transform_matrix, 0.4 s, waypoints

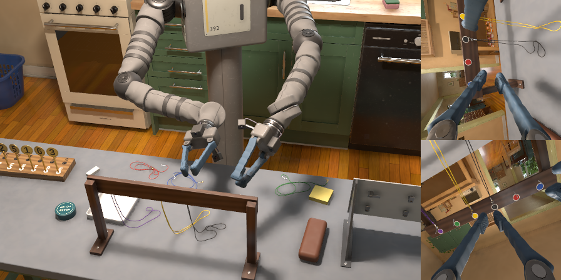R 793 -258 1035, 91 -41 -4, 40 87 28, 13. L 839 -126 1012, 60 -68 -41, -19 37 -91, 20. Camera 1907 -356 1965, -79 12 -60, 18 98 -5
right matrix: 0.079 0.405 0.911 0.793 0.267 0.872 -0.410 -0.258 -0.960 0.276 -0.039 1.035; gripper: 0.013
left matrix: -0.774 -0.190 0.603 0.839 -0.626 0.374 -0.685 -0.126 -0.095 -0.908 -0.409 1.012; gripper: 0.020

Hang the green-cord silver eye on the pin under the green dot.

right matrix: 0.103 0.325 0.940 0.768 0.748 0.598 -0.289 -0.261 -0.656 0.733 -0.181 1.027; gripper: 0.050
left matrix: -0.762 0.216 0.610 0.820 -0.308 0.708 -0.635 -0.107 -0.569 -0.672 -0.474 1.002; gripper: 0.000
